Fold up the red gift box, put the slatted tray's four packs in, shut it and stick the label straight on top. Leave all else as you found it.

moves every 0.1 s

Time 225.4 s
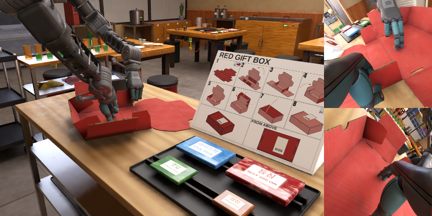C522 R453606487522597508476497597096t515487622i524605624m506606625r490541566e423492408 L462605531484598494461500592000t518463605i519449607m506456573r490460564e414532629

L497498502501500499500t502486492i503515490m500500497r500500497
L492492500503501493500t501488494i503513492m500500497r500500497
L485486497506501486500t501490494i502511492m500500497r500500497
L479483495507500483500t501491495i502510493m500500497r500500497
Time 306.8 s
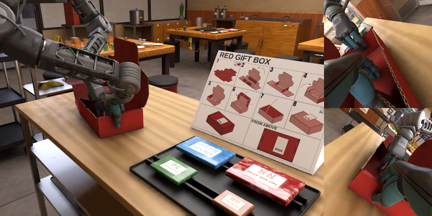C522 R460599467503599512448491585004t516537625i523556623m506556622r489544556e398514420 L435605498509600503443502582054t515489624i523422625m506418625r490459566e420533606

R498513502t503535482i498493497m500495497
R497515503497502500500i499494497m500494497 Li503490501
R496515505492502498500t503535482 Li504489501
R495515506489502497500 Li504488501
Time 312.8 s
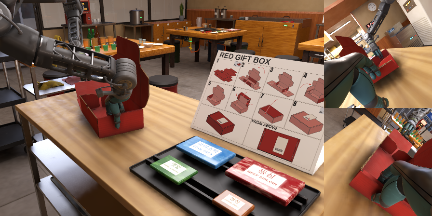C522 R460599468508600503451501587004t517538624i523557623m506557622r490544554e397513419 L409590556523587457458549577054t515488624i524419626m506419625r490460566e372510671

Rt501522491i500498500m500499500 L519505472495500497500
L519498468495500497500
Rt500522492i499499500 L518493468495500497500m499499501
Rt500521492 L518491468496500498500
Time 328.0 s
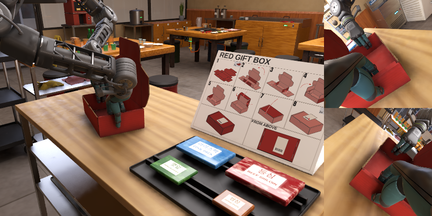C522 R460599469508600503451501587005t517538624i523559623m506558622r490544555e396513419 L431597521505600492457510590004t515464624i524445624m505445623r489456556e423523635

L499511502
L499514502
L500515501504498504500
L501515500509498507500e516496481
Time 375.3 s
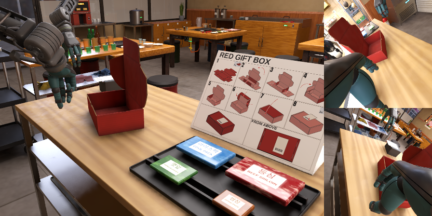C522 R423572451500600500500500600034t515522624i524571626m506571625r490540566e349486442 L391567569500600500437500577096t515513623i524396625m506393625r490460566e373487675

L501500499
R501501500 L501500498
hold
hold
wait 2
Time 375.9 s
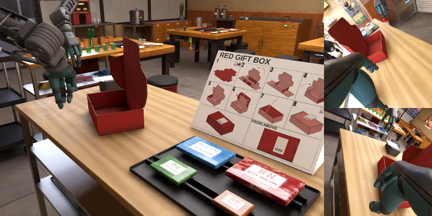C522 R423573451500600500500500600034t515522624i524571626m506571625r490540566e349486442 L391567569500600500437500577096t515513623i524396625m506393625r490460566e374487674

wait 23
B502497504
B507487517
B514473535
B520460551
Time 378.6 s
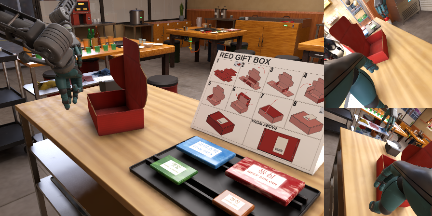C522 R428573450500600500497500600034t515522624i524571626m506571625r490540566e358486436 L392567567500600500434500575096t515513623i524396625m506393625r490460566e371487670

R503499498 B522451561
B521447565
B518449562
B513457552
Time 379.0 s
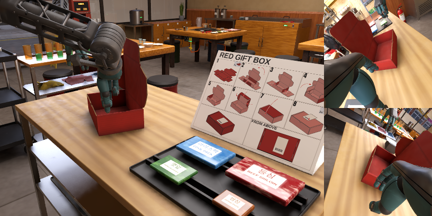C522 R462572441500600499477501597034t515522624i524571626m506571625r490540566e392486415 L404567548500600500421500561096t515513623i524396625m506393625r490460566e362487647

B508470537
B504485519
hold
hold
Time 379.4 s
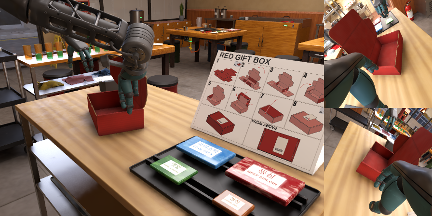C522 R474572439500600500470500595034t515522624i524571626m506571625r490540566e406486408 L408567542500600500416500555096t515513623i524396625m506393625r490460566e360487638

hold
hold
hold
hold
hold
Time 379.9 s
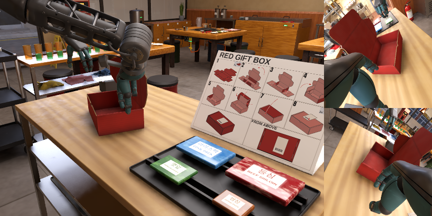C522 R473573439500600500470500595034t515522624i524571626m506571625r490540566e405486409 L408567542500600500417500555096t515513623i524396625m506393625r490460566e359487638

hold
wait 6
R500503500 L500503500
R500509500e500509500 L500509500e500509500
R500518500e500518500 L500518500e500518500
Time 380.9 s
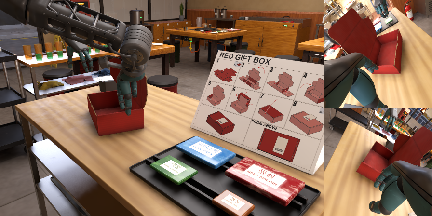C522 R473574439500600500470500595034t515522624i524571626m506571625r490540566e406487409 L408568542500600500417500555096t515513623i524396625m506393625r490460566e360489638

R500524500e500523500 L500524500e500523500
R500525500e501523500 L500525500e500523499
R500524500e501522500 L500524500e500522499
R500521500e500521500 L500521500e500521500
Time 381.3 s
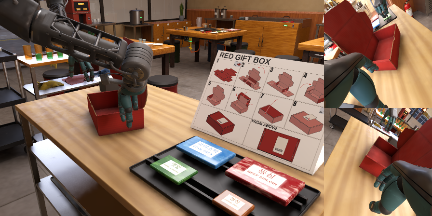C522 R473584439500600500470500596034t515522624i524571626m506571625r490540566e406497409 L408578542500600500417500555096t515513623i524396625m506393625r490460566e360498638

R500515500e498519500 L500515500e500519501
R500507500e498511499 L500507500e499511501
hold
hold
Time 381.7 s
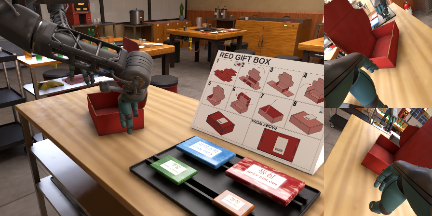C522 R473589439500600500470500595034t515522624i524571626m506571625r490540566e405502409 L408583542500600500417500555096t515513623i524396625m506393625r490460566e359503638

L500501500
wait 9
Rt500499501i500502500
Rt499489502i500515499m500508500r500500503
Rt498470500i500535495m500524499r498505522
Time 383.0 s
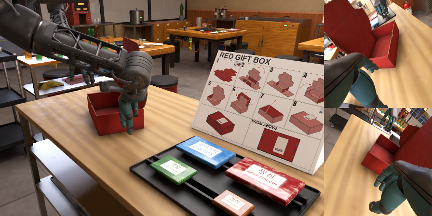C522 R473589439500600500470500595036t515521625i524573626m506571625r490540566e405502409 L408583542500600500417500555096t515513623i524396625m506393625r490460566e359503638

Rt499456491i498548486m499540493r496538547
Rt500456481i497541482m498545486r496575539
Rt501471483m498535484r499578515
Rt500486489i499510493
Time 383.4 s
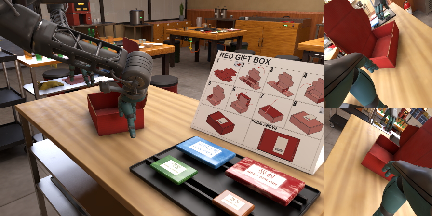C522 R473589439500600500470500595096t514469611i521627609m505623613r486608615e405502409 L408583542500600500417500555096t515513623i524396625m506393625r490460566e359503638

Ri500503498
Rt501498498r500510494
Rt500499499
Rt501500499
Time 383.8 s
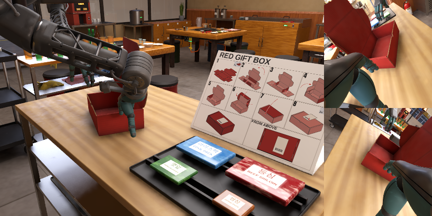C522 R473589439500600500470500595096t515464607i521630607m504630608r487630605e405502409 L408583542500600500417500555096t515513623i524396625m506393625r490460566e359503638

hold
hold
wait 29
R500501499e499504503
R501500498e497507507
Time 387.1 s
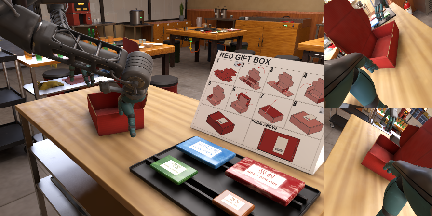C522 R474589439500600500470500595096t516464606i521630607m504630608r487631604e405502409 L408583542500600500417500555096t515513623i524396625m506393625r490460566e359504638

R501487499e493505510
R500473500e491496505
R500466500e491490500
R500467499e492491501
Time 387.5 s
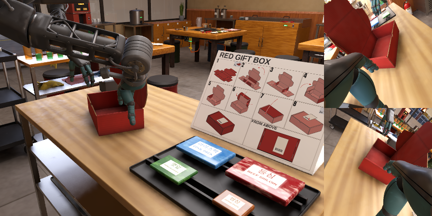C522 R474580439500600500470500595096t516464606i521630607m504630608r487631604e402502411 L408583542500600500417500555096t515513623i524396625m506393625r490460566e359504638

R500479500e495496503
hold
hold
hold
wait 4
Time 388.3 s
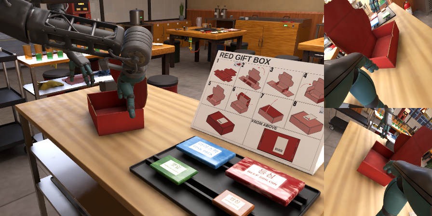C522 R474574439500600500470500595096t516464606i521630607m504630608r487631604e401501412 L408583542500600500417500555096t515513623i524396625m506393625r490460566e359503638

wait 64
R500499500
R500496500e500496500 L500496500e500496500
R500489500e500490500 L500489500e500490500
R500482500e500483500 L500482500e500483500
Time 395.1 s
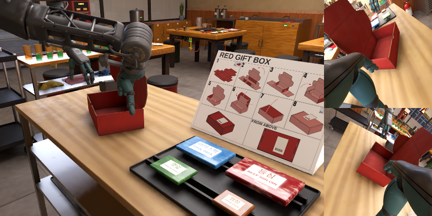C522 R474572439500600500470500595096t516464606i521630607m504630608r487631604e400499412 L408581542500600500417500555096t515513623i524396625m506393625r490460566e359501638

R500477500e500478500 L500477500e500478501
R500474500e499476499 L500473500e499476501
R500476500e500478499 L500476500e499478501
R500479500e500480500 L500479500e500480500
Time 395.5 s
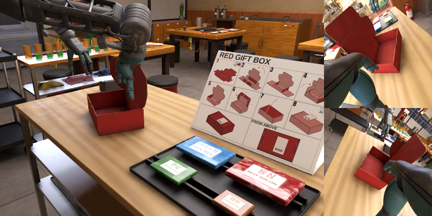C522 R473562439500600500470500595096t516464606i521630607m504630608r487631604e400489412 L408570542500600500417500555096t515513623i524396625m506393625r490460566e359492638

R500480500e500480500 L500480500e500480500
R500480500e500480500 L500480500e500480500
R500481500e500481500 L500481500e500480500
R501481500e500481500 L501481500e500480500
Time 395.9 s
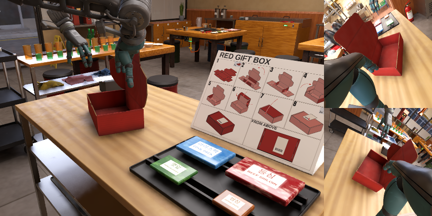C522 R473553439500600500470500595096t516464606i521630607m504630608r487631604e400481412 L408562542500600500417500555096t515513623i524396625m506393625r490460566e359484638

R500480500e500480500 L501481500e500480500
R500480500e500479500 L500480500e500480500
R500483500e501481500 L499483500e501481500
R500490500e501486501 L500490500e502485499
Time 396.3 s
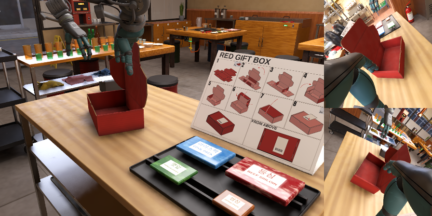C522 R474545439500600500470500595096t516464606i521630607m504630608r487631604e400472412 L408553542500600500417500555096t515513623i524396625m506393625r490460566e359475638

hold
hold
hold
hold
hold
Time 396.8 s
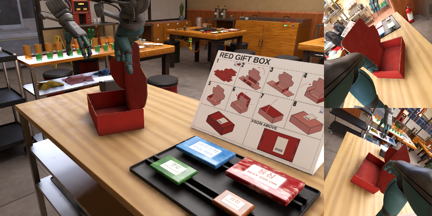C522 R474544439500600500470500595096t516464606i521630607m504630608r487631604e400471412 L408553542500600500417500555096t515513623i524396625m506393625r490460566e360474638

hold
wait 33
R511499486500508500500t499504504i500494505m500494505r500494505
R521498471500516500500t499512510i500488510m500488510r500488510
R526497464500519500500i500488509m500488509r500488510
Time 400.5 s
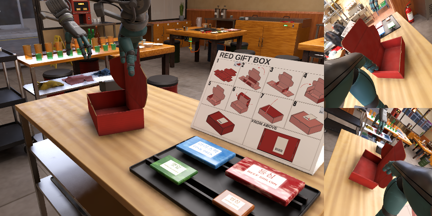C522 R476544435500600500478500597096t515466608i521626610m504627611r487628607e402472412 L408553542500600500417500555096t515513623i524396625m506393625r490460566e360474638

R526498465500519500500t500509507i500495504m500495504r500493505
R526498465500519500500t501505504i500497502m500498502r500495503
R526498465499519499500t501499500i500497501m500499500
R526498465499519499500t500493495i500497502m500497502e513519505
